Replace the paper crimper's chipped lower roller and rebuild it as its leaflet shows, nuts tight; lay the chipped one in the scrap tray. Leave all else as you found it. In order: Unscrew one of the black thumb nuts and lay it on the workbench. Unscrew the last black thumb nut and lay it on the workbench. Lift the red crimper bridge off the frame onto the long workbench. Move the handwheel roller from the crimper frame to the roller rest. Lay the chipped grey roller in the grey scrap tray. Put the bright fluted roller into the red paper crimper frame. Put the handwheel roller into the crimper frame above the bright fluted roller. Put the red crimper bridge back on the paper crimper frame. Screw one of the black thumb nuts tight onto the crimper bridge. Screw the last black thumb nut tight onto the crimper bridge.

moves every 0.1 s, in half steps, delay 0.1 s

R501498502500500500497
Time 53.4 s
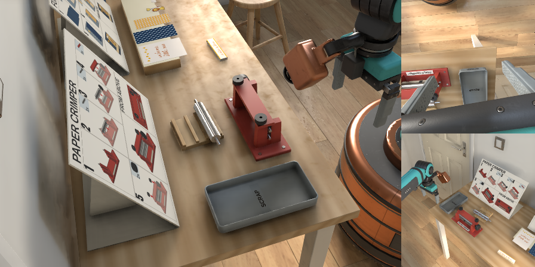C545 R566637398500600500540500409110

R496498505500510500500
R487498510500526500492
R472500516500554500500
R457502525500580500492
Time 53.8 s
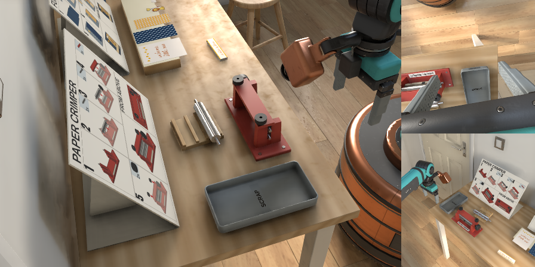C545 R564637399500600500533500406099

R444506531500604500500
R437508535500618500492
R433510537501624502500
R432512538501626502490
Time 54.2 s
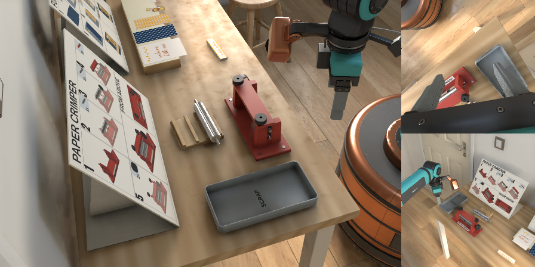C545 R555639404501600500474500404083

R430514539501628502500
R430516539500628500490
R431518540500628500500
R430520539500628500490
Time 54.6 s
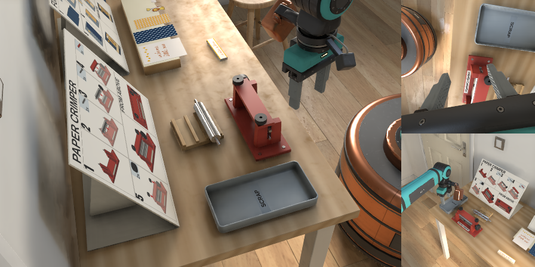C545 R543642410500600499415500448063

R430524539502628499500
R430524539502626499494
R435526536502618499500
R445522532501604502500
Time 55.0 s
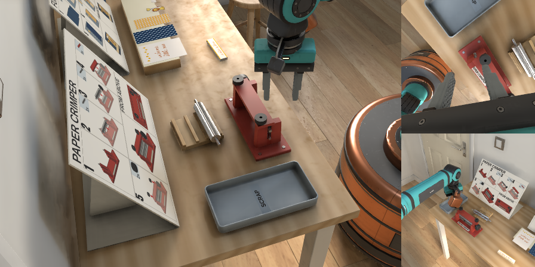C545 R531646417501600500402501520047

R459516524501580502500
R472510516501554502500
R484504509500530500500
R493502504500514500503
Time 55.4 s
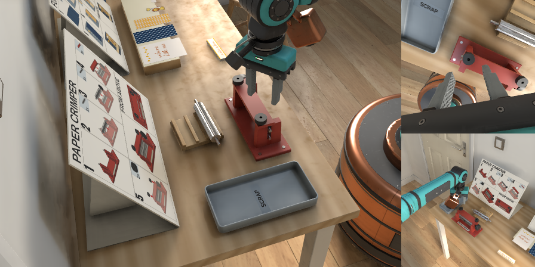C545 R524649421500600500421500561047

hold
R501500502500500500496
hold
hold
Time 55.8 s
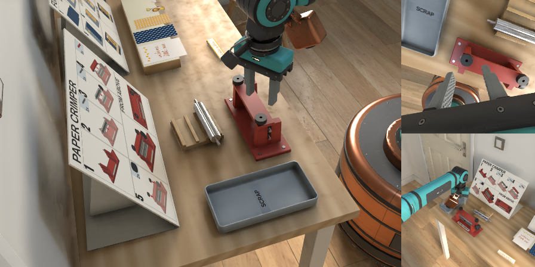C545 R523649421500600500423500564045

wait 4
R503496501
R503494501
hold
R503496501
hold
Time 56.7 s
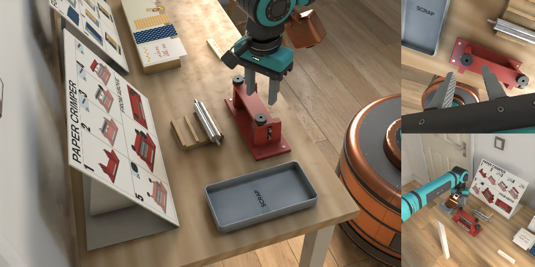C545 R523649421500600500423500564045

hold
R503516501500500500503
R503536498500502500496
R502556496
R502562496
